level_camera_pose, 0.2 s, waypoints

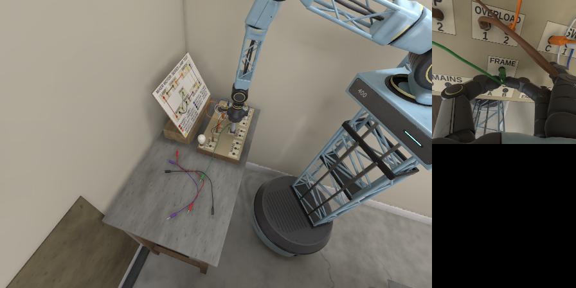R 157 859 798, 2 100 7, 18 -7 98, 6, tips 0 -18 157, 30 95 176, 0 11 161, -30 94 177. Base. Camera 1732, 5 79 61, 100 -6 0
R539715449502600507518493598006t500500500i500500500m500500500r500500500 B500500500

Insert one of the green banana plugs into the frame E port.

R538712450502600506518493598008t500499500m500501500
